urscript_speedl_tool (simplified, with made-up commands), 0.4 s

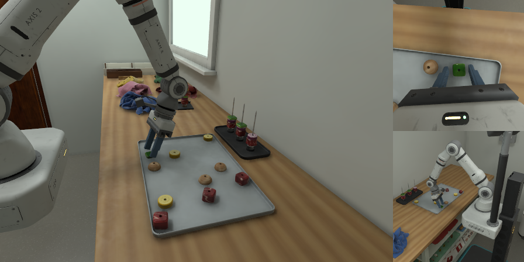R -136 384 669, -33 93 -18, -49 0 87, 48. Base. Camera 412, 2 42 91, 100 -4 0

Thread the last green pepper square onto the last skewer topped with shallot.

speedl(in_tool([-0.005, -0.001, 0.014, 0.00, 0.00, 0.00]), a=5)
rq_move(186)
set_base([0.000, 0.000, 0.000])
